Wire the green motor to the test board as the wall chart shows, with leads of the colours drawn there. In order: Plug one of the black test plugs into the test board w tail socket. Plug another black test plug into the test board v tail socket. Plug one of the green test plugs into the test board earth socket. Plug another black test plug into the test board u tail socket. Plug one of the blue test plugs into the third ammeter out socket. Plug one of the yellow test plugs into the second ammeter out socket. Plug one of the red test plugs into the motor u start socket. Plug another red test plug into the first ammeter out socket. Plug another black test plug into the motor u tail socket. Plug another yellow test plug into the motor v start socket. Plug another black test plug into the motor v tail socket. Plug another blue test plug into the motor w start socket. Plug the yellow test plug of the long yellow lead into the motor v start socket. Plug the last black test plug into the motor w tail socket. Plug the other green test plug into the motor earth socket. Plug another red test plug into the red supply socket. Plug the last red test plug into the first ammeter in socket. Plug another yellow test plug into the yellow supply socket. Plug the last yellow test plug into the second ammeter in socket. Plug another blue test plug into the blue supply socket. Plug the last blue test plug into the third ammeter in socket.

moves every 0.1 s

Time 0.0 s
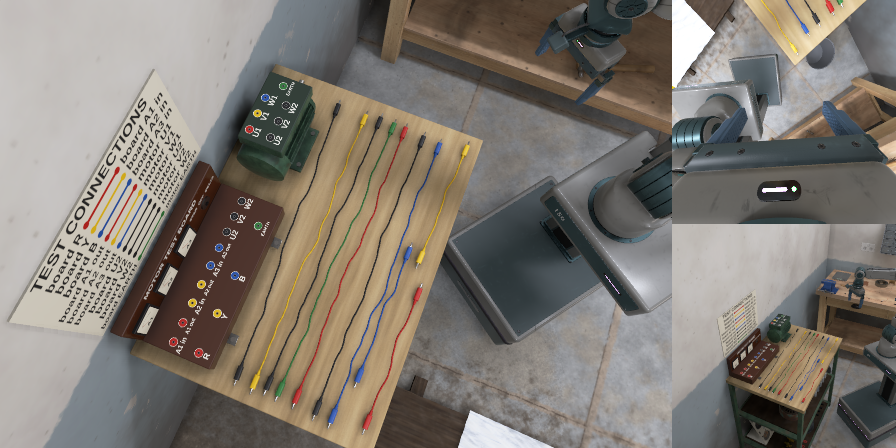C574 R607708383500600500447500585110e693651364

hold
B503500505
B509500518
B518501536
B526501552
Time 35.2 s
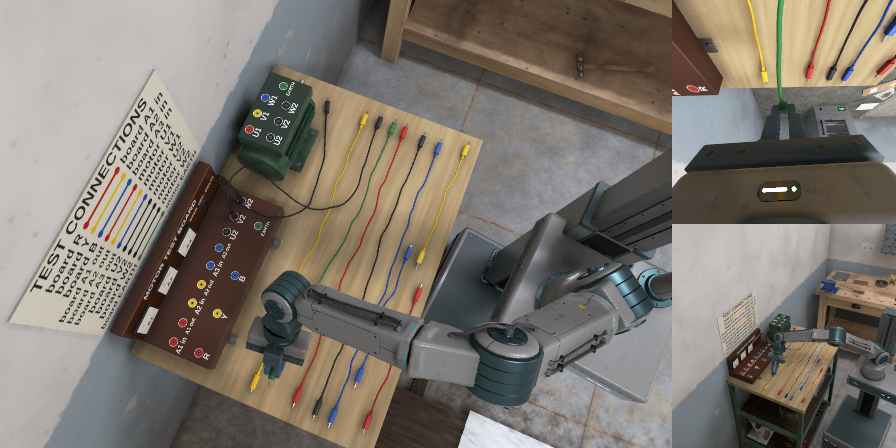C574 R473762249486584448597500474011e562689254

R495459540519488495500e492507513
R497469543522487495500
R498479546524487496500
R501485548525486498500
R502489551525486499500
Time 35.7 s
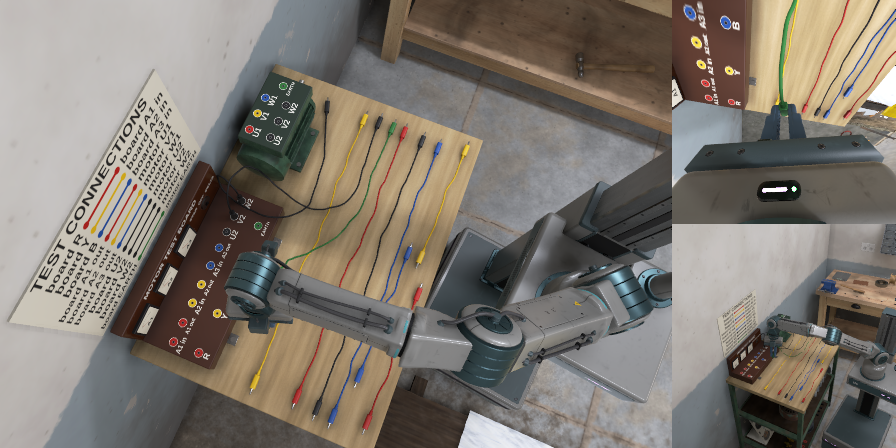C574 R471746274499599485600500498011e557693260

R499490551526486500500
R495491551526486502500
R491494551526485503500
R487499551526485504500
R484509551525486506500e499512482
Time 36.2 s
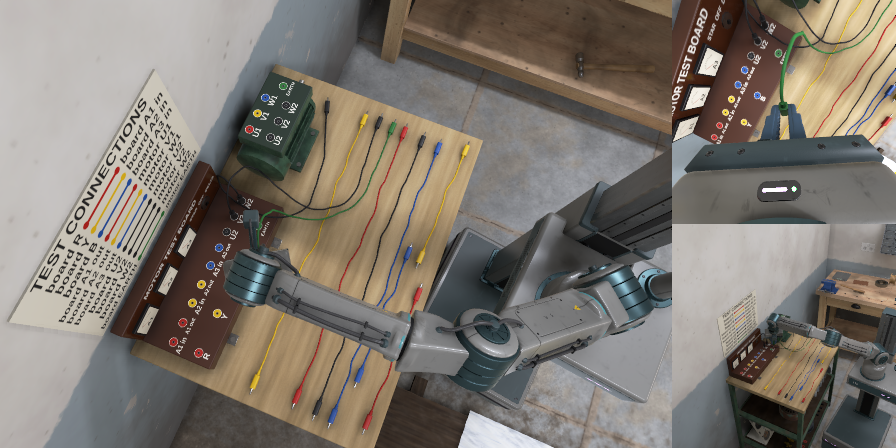C574 R467743302492595531597500524011e556696258

R484520549524486507500
R487531545523487508500
R490540541520488508500
R494543532515491507500
R497540523511493506500
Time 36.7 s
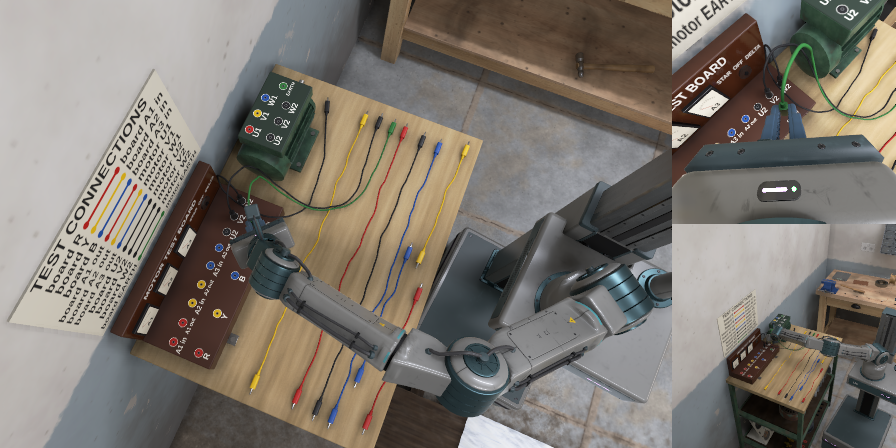C574 R460760325471575559590500544011e554706248

R498533512506496504500
R499525505503498502500
R500516502
R501509500
hold
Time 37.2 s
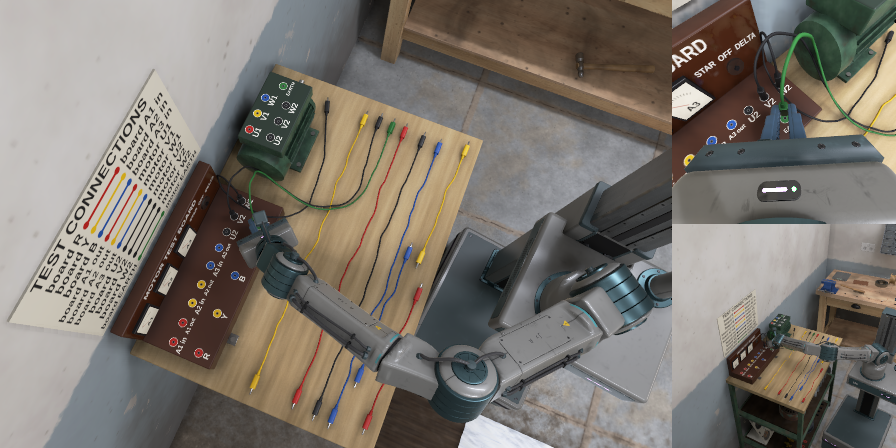C574 R460772328466570563588500548011e553712246

hold
R500501500
hold
hold
hold
R500502500
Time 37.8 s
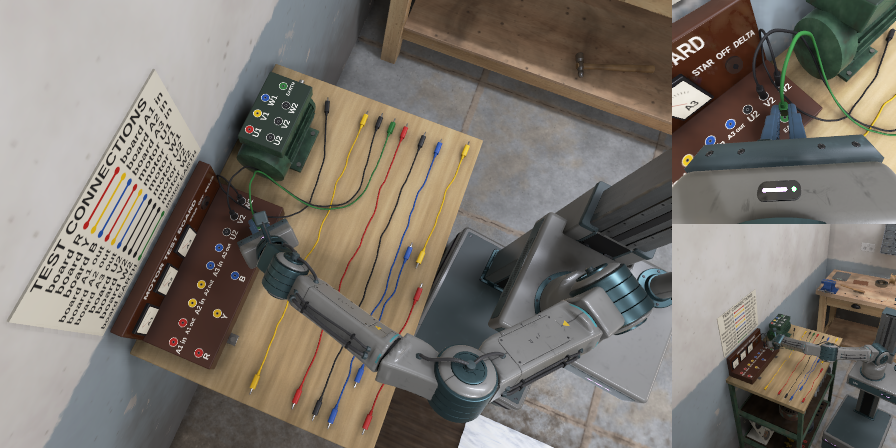C574 R460772328466570563588500548011e553712246

R500504499
R500506499
R500508499
R500510499
R500512500
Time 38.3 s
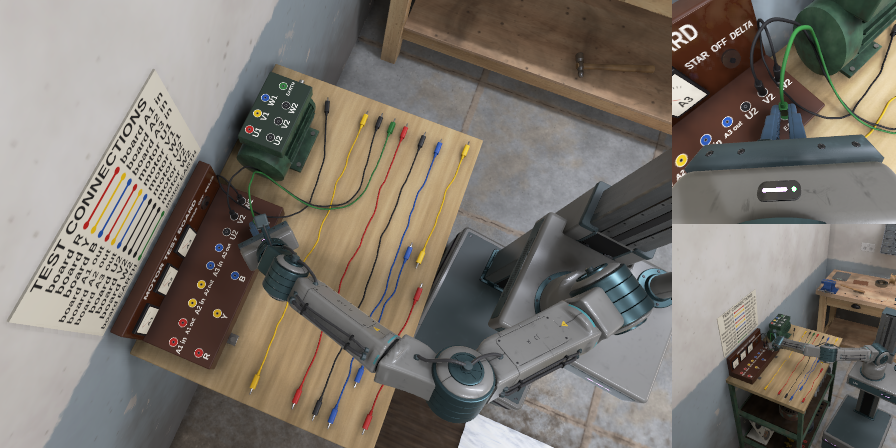C574 R460776328466570563588500548011e552714245

R500513500
R500516500
R500516500
R500517500
R500514499
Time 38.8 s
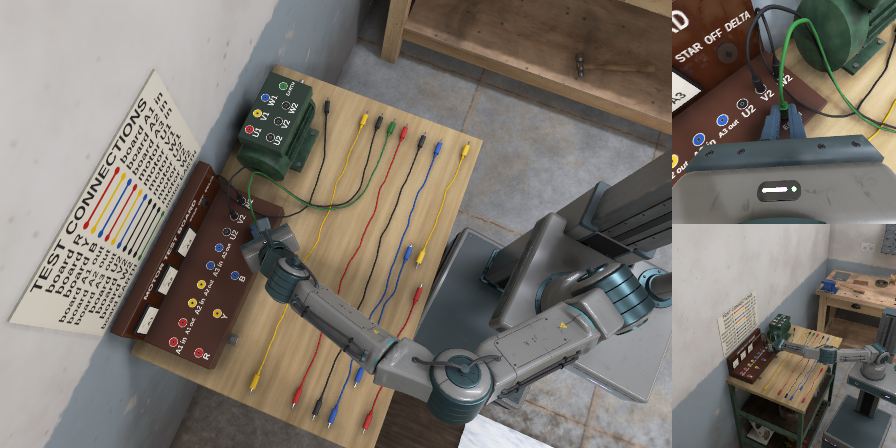C574 R460779328465568564588501548011e552717245

hold
R500508500
R500503500
R500502500
hold
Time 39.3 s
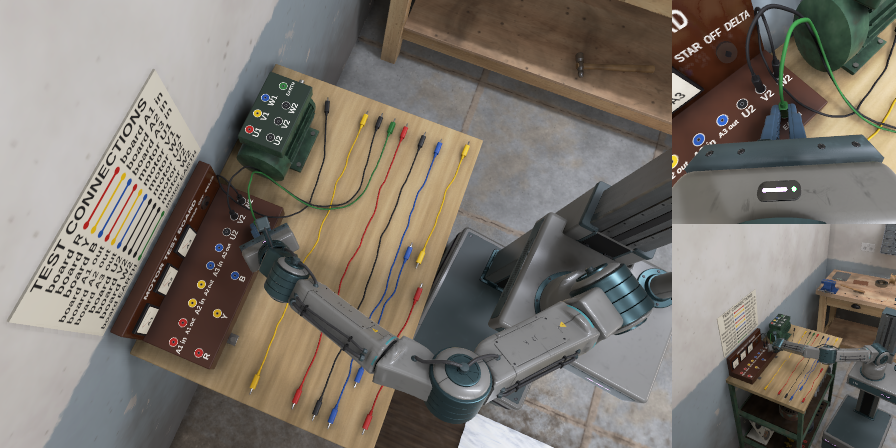C574 R460779328465569563588500548011e552716245

hold
R501502499499500499512
hold
hold
hold
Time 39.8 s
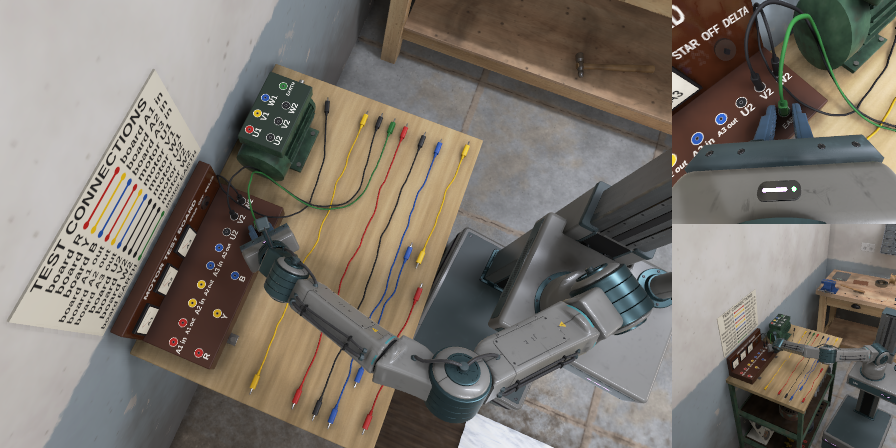C574 R460780328466570563588500548023e552716245

hold
hold
R501496498
R503491495
R505484489500501500500
R508480484498502499500e510490488
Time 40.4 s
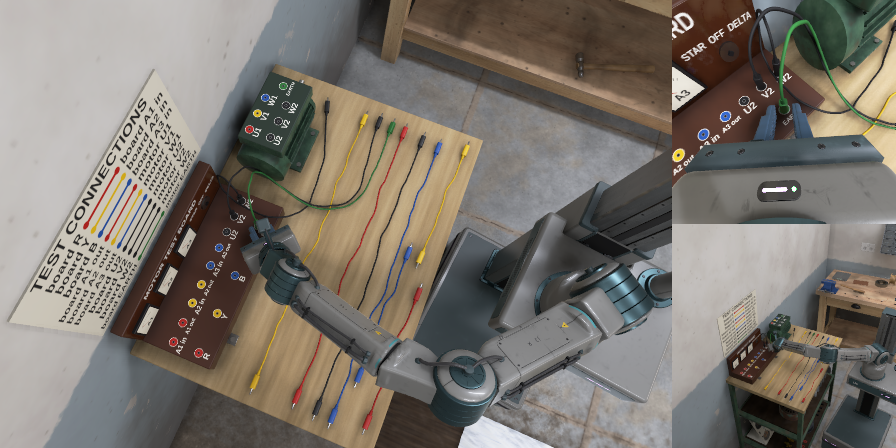C574 R461776325466570563588500548023e554714243

R511482476494504498500
R514487468490506496500
R516494459484509493500
R517501454479513491500
R518504451476514492500
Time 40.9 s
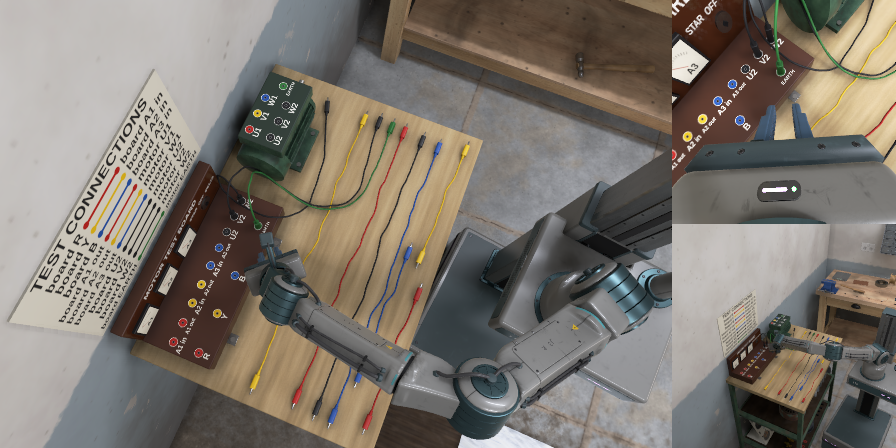C574 R469770307482586548594500535023e558705241

R518506449475514493500
R519505448474515494500
R518506449473515495500
R518506449473515497500e506484506
R518505449473515499500e509483503
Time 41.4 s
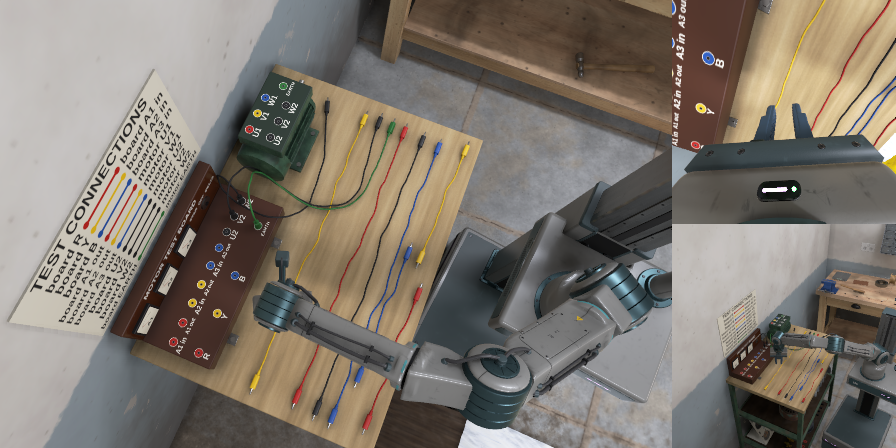C574 R479772279499600506600501508023e561696245

R518504448473514500500
R518504449473514501500
R517505450473515503500
R517505450474515504500
R518504451475514505500
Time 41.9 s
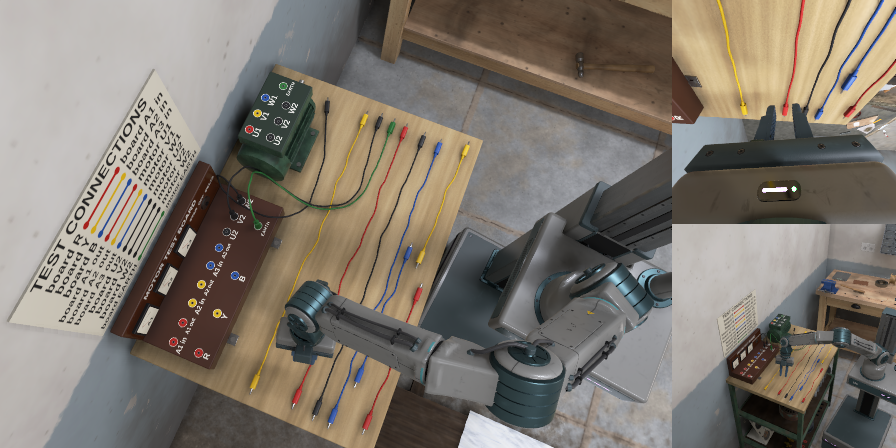C574 R489774251492591459598500481023e569684247

R517505453476513506500e516482501
R514510461480511506500
R511515471485509505500
R506516483491506504500
R503515492496503502500
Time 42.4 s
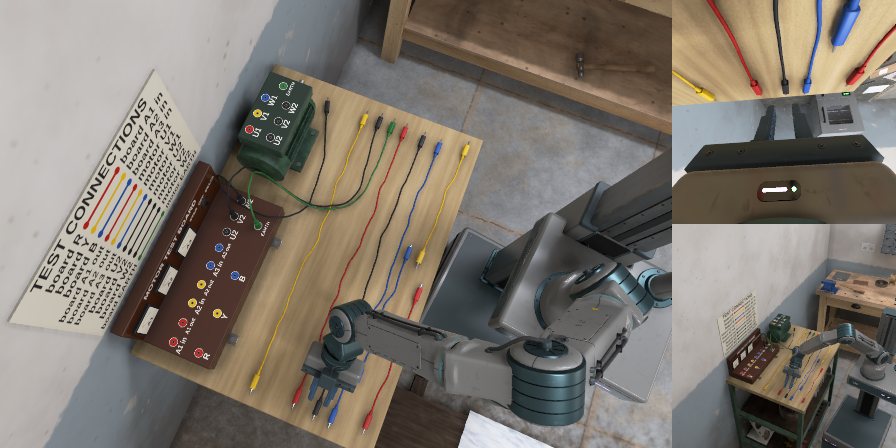C574 R496780233474572435593500463023e573680247

R501511497
R500506500
hold
hold
hold
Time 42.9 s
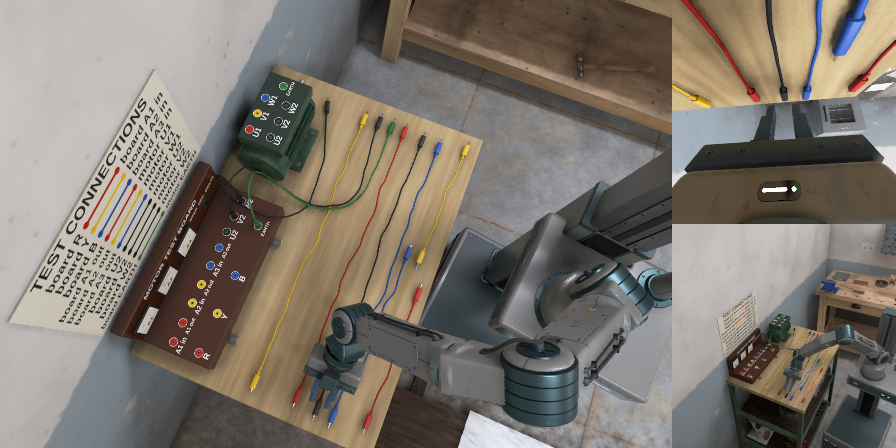C574 R497783232473571435593500462023e572681247

R499503495500499500500
R497506490500498500500
R497512490500498500500
R498516494
R499515497
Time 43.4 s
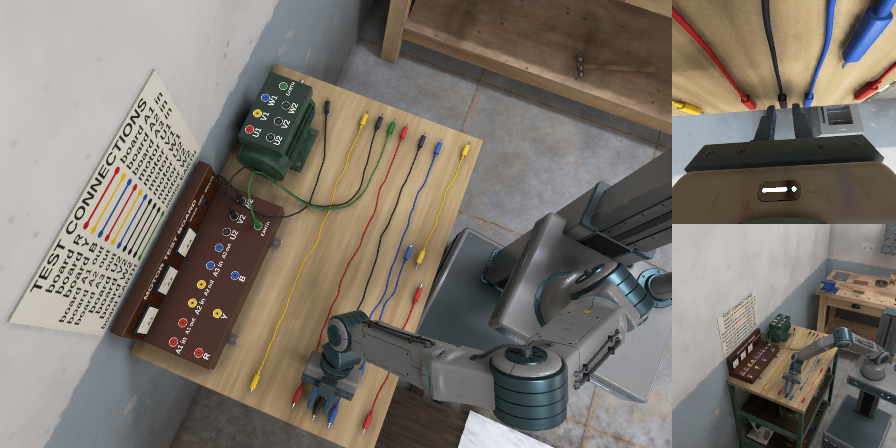C574 R495789228475571434593500464023e569685246

R500510499
R500504500
hold
R500500500
R500500500500499500487
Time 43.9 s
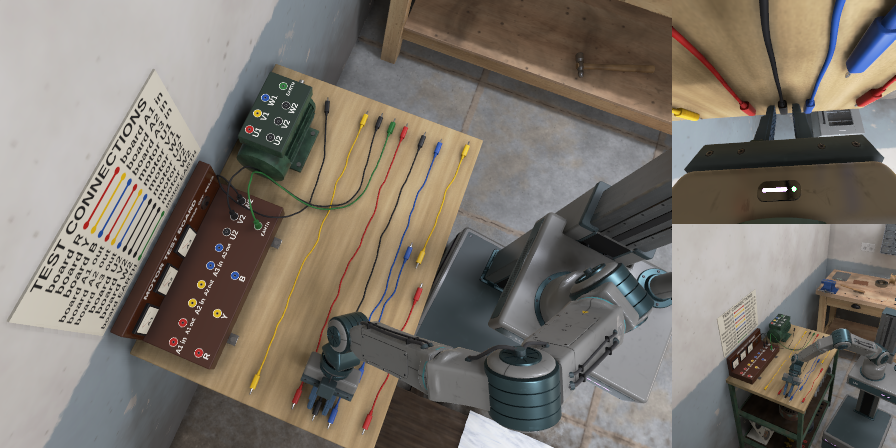C574 R495790228475571434593500464022e568687245

hold
R500501500
hold
R500501500
R500505500
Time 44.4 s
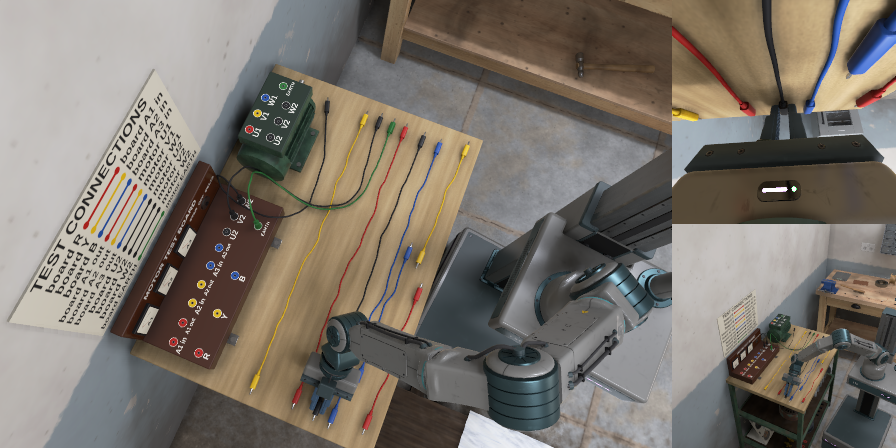C574 R495791228475571434594500465012e568687245

R500508501
R500508501
hold
hold
R500502500501501500494e502501496
R500495501501500500494e505497496
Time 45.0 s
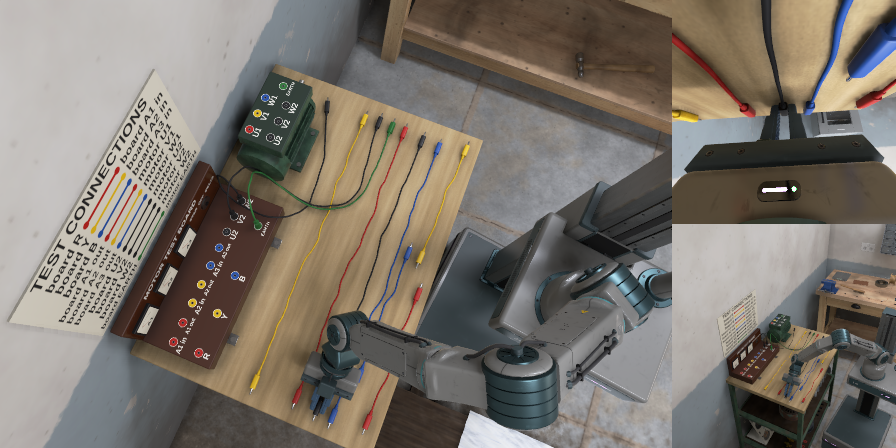C574 R495791228475570433594500465012e567687245

R498484503503499499494
R495473508504498498500
R490473518508495497500
R483477530514492496500
R477483541519489494500
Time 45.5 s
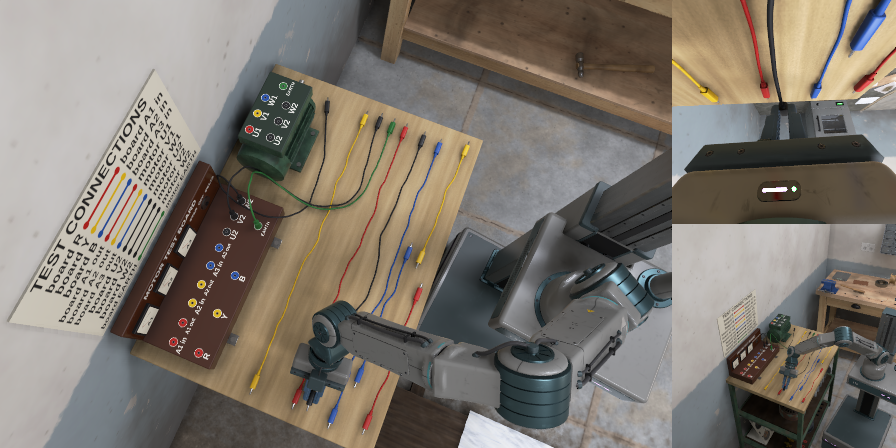C574 R491780236483579442596500472011e570684247

R473488549523488494500e481522502
R471490553525487495500e477528502
R472491552525486496500e476530506
R472491553526486497500
R472491553526486499500
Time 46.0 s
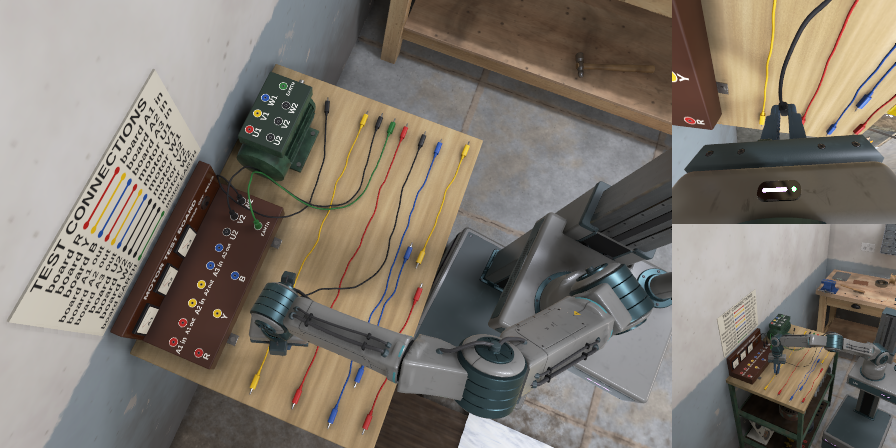C574 R475774264500598481600500497011e558698250

R473490553526486501500
R474490554526486502500
R475490554526486503500
R476490554525486504500
R476490553525486506500
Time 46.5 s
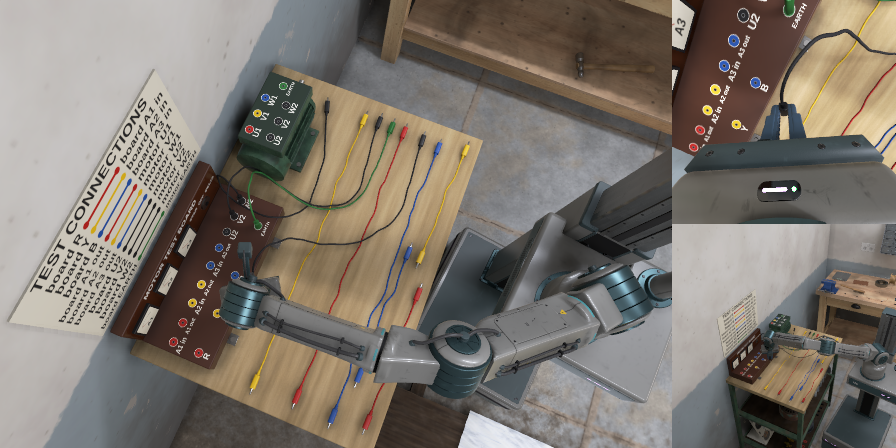C574 R461769294494596528597500522011e550710256

R474489553525486507500e495516498
R470490551523486508500e495519500
R469493548521487509500
R473500538517490508500
R479507526512492506500
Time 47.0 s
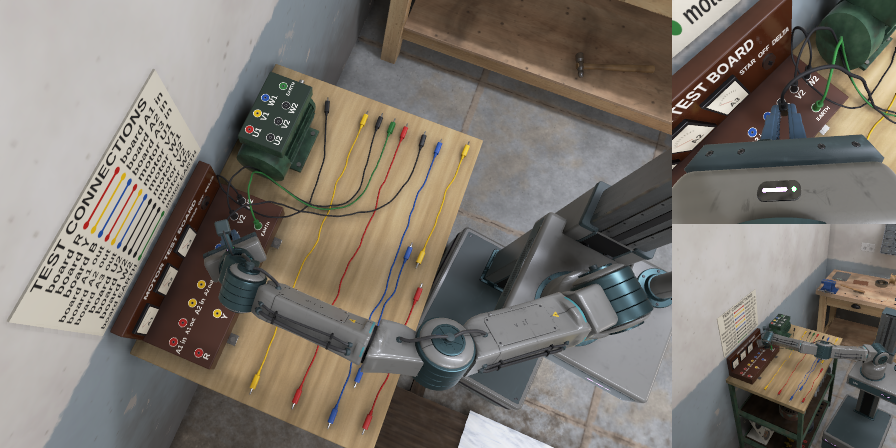C574 R446766320472576559590500544011e546720258

R487513515507495504500
R495515507
R499512501
R500507500
R500503500
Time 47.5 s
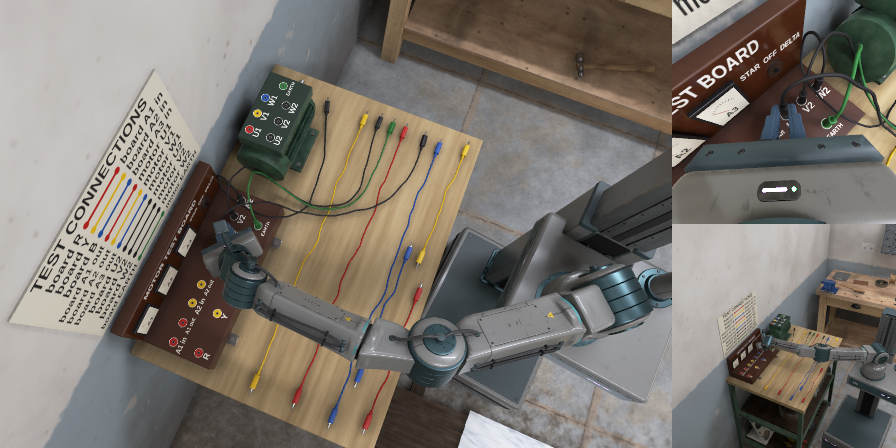C574 R442772324466571562588500547011e545725258

hold
hold
hold
hold
hold
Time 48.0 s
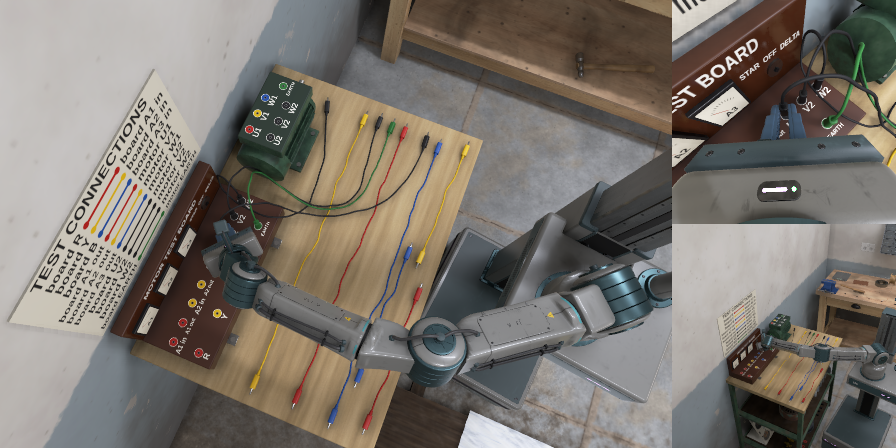C574 R442773324466571562588500547011e545725258

R500501500
R500502501
R501504502
R501505501
R500509500
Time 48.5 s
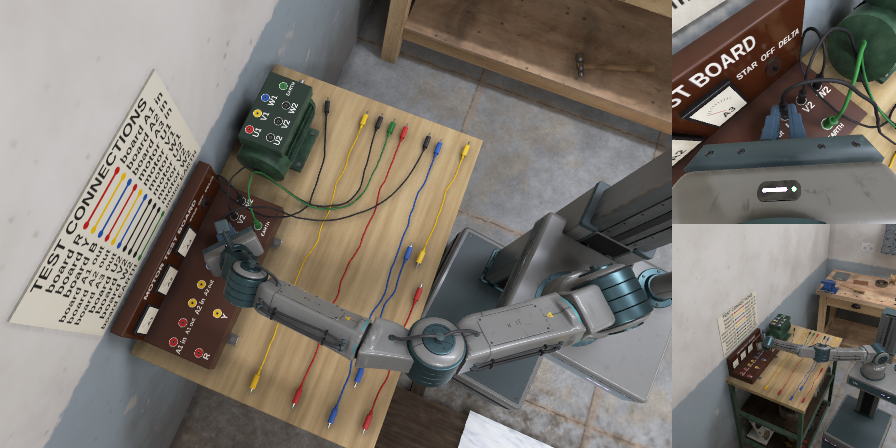C574 R442774325466571562588500547011e545725258

R500512500
R501514501
R501516500
R500516500
R500517500499500499500
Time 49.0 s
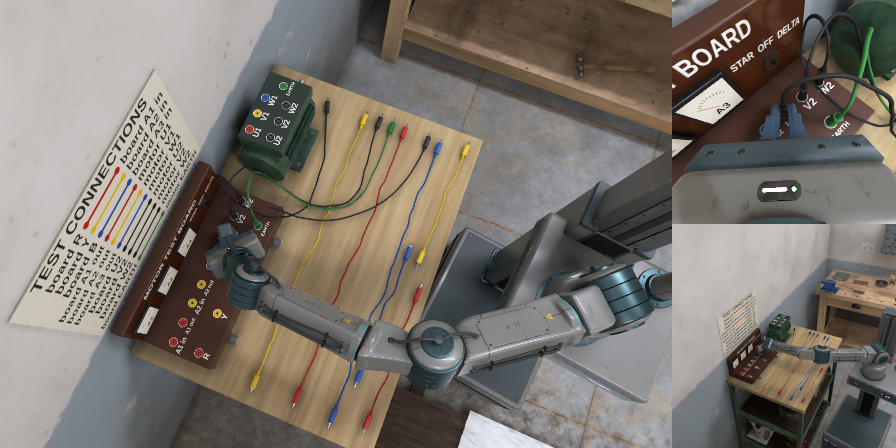C574 R442778325465569563588501548011e544728257

hold
hold
R500508500
R500503500
R500501500
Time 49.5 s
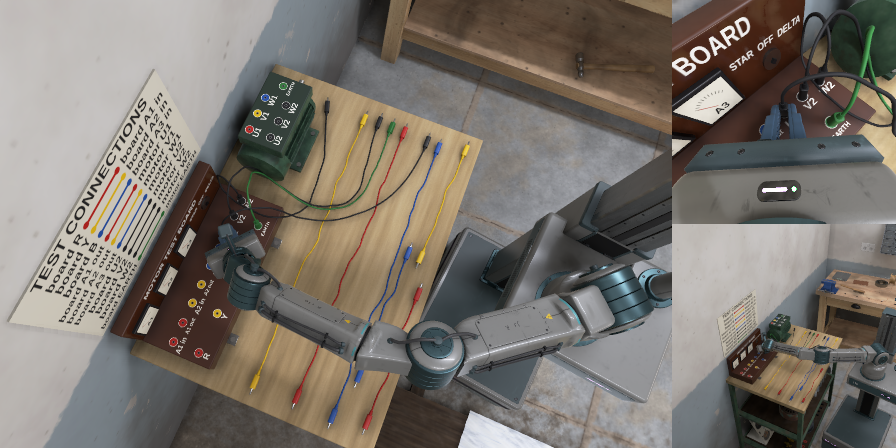C574 R442778325465569563588501548011e545728257

hold
hold
R501501500500500499512
hold
hold
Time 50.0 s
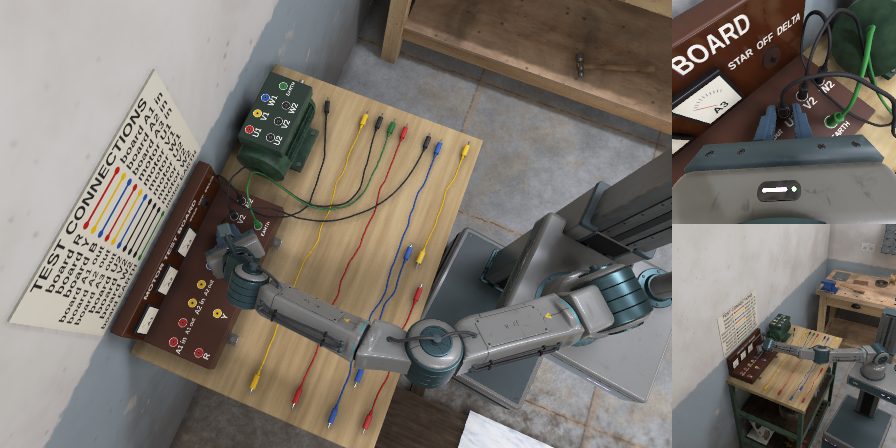C574 R442779325466570563588500548023e544728258

hold
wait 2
R501496497
R503491494
R506484489499501500500
R509480484498501500500
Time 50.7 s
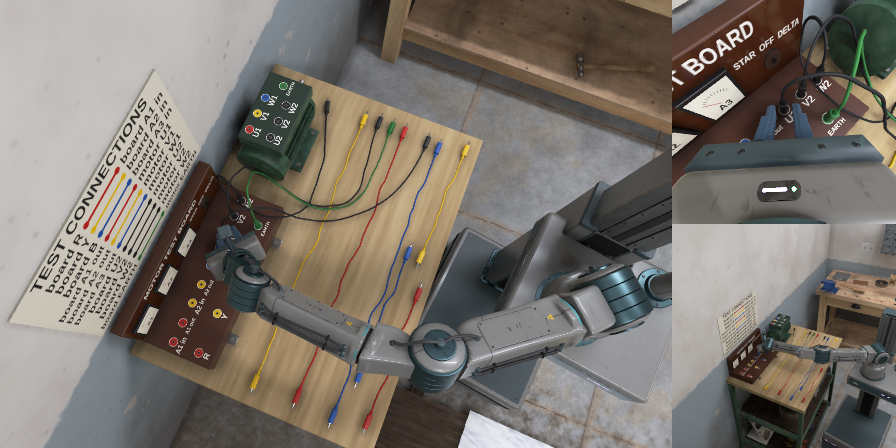C574 R444775322467571562588500547023e546725255

R514482476494503498500
R520486468490507495500
R526494460484510493500
R530501454479512492500e508481495
R533504450476514492500
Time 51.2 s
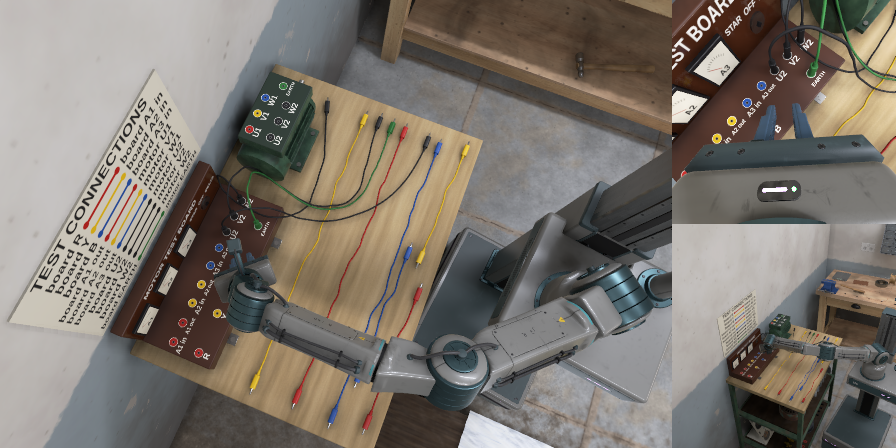C574 R456769303481586548594501535023e551714250

R534505449475515492500
R534506449474515494500
R533506449474515495500
R533505448474514496500e516474493
R534505448473514498500e519472492
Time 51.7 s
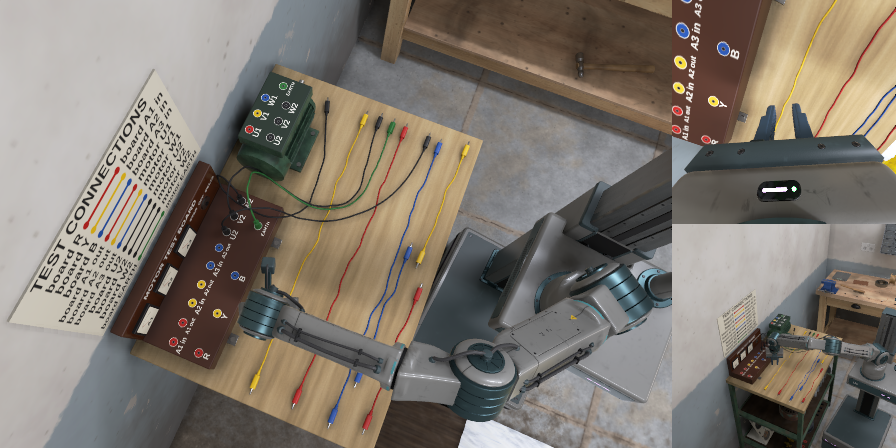C574 R474772276499600506600501509023e558700247

R534505449473515500500e522469493
R533504450473515501500e524468496
R532504450473514502500e525468498
R532505450474514504500
R532505451475514505500
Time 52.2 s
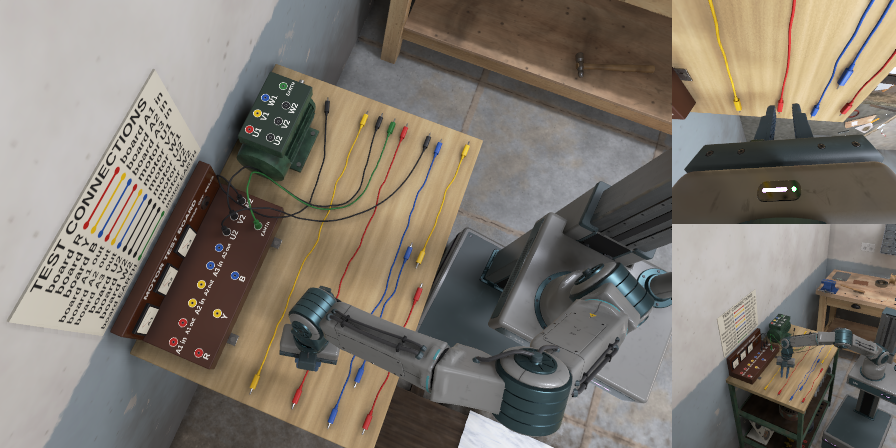C574 R492774248492591458598501482023e571683245

R531506453476513506500
R526510462481511506500
R520515471486509504500e507495499
R512517482491505503500e499504496
R506516492495502502500
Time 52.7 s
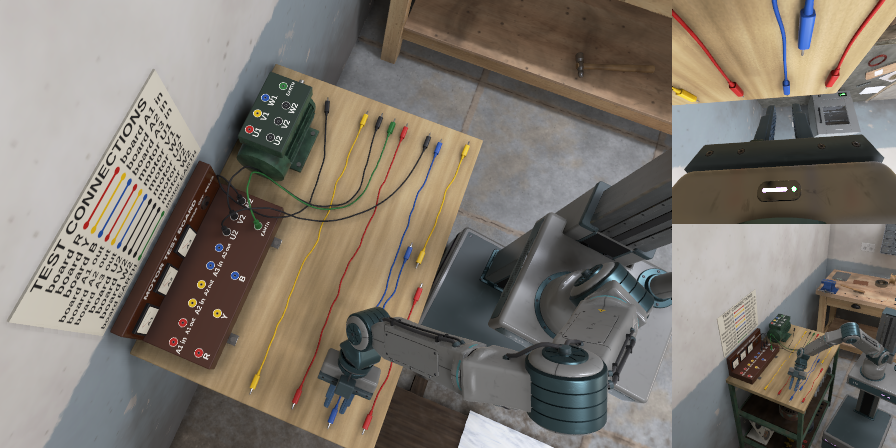C574 R505780229475572435593500464023e578676245

R502510498
R501505500
R500502500
hold
hold
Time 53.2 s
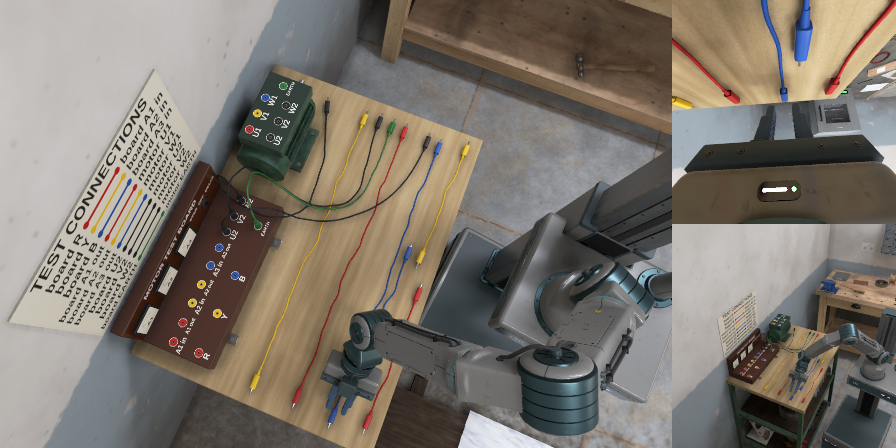C574 R505783229474570434593500463023e576678245

hold
R499501496
R497503492
R496506489
R496510489
R498513492
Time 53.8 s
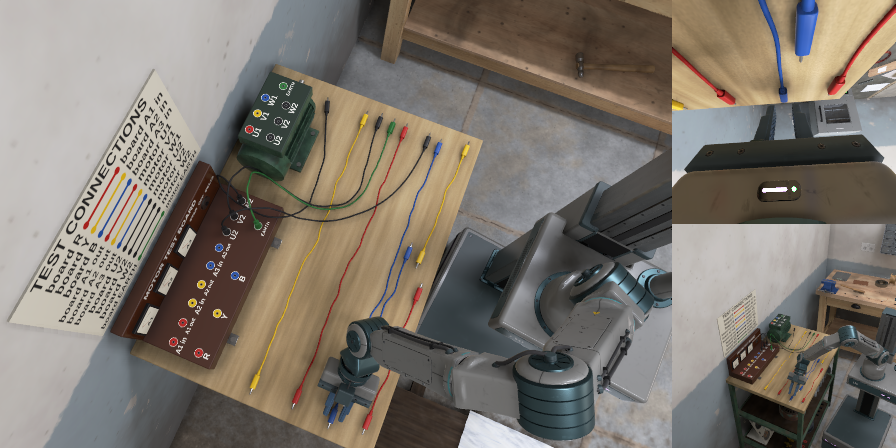C574 R504786225474570434593500464023e575680243

R499514497
R500511500
R500506500
R500502500
hold
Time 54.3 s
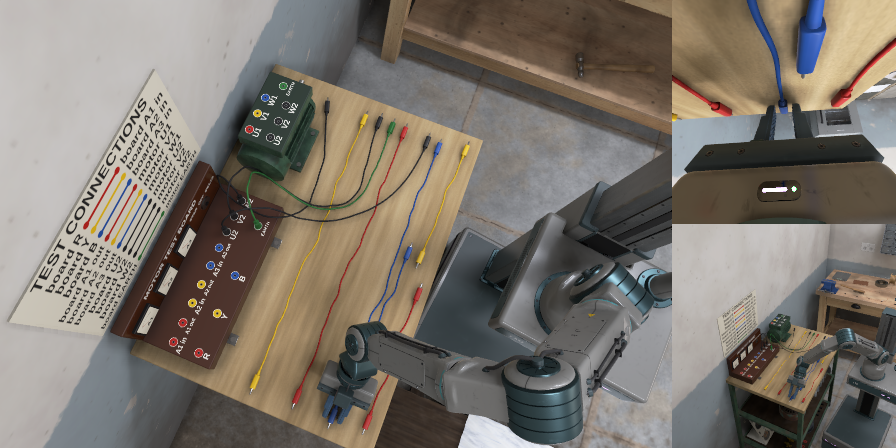C574 R504790224474570434593500463023e573683242

R500501500500500500487
hold
hold
hold
R501501500
R501505500
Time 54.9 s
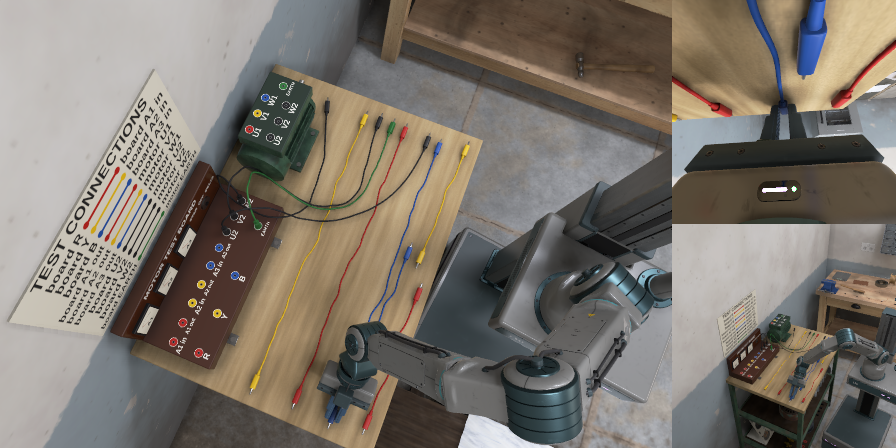C574 R504790224474570434593500463012e573683242

R501508500
R500509500
R500507500
hold
hold
R500501500502500499494
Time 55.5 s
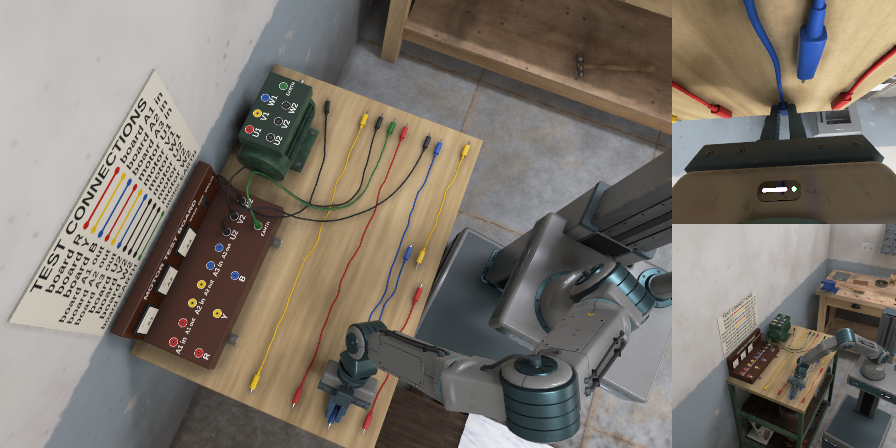C574 R504791224474569433593500464012e572684242

R500495501502500499494
R497483504502499499494e508491500
R494472508504498499500
R487472517509495497500
R479477529514492495500
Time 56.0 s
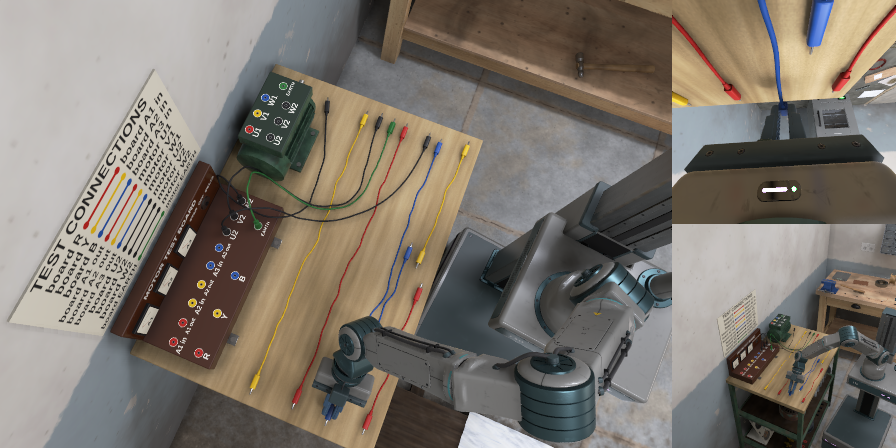C574 R501782228478576438595500467011e576680243

R471483541519489494500
R467488547523487494500e478524499
R465490549525486495500e473531499
R465491550525486496500e472533503
R465491551525486497500
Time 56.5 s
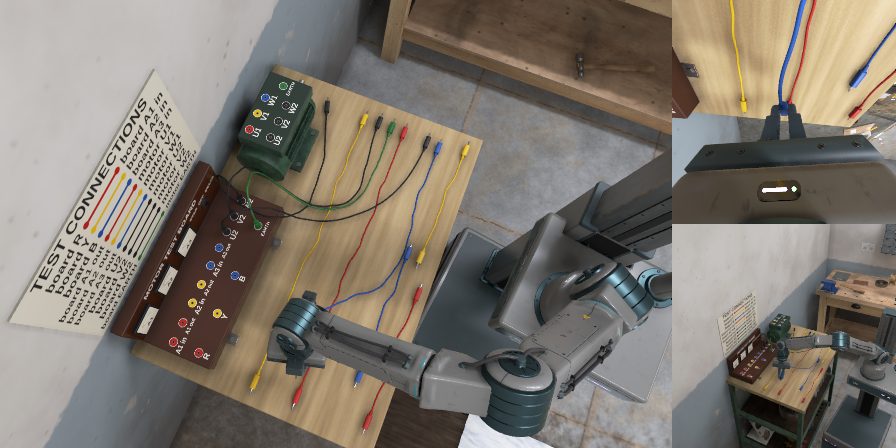C574 R483775253497596472600500491011e564692244

R465491551526486498500
R466490551526486500500
R468490551526485502500
R470489552526485504500
R472489552525485505500
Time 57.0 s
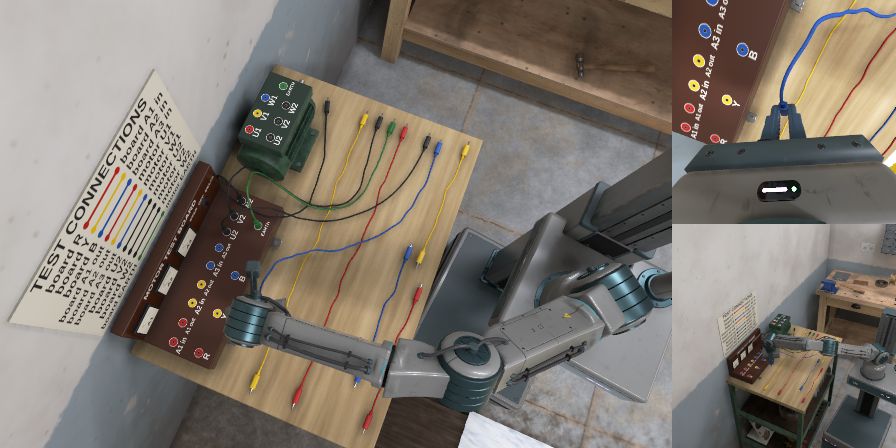C574 R465770282497598520598500518011e553707251

R472489552525486506500e492519502
R470489551525486507500e493520500
R466491547523486508500e492520504
R463493543520487508500
R466500534516490507500
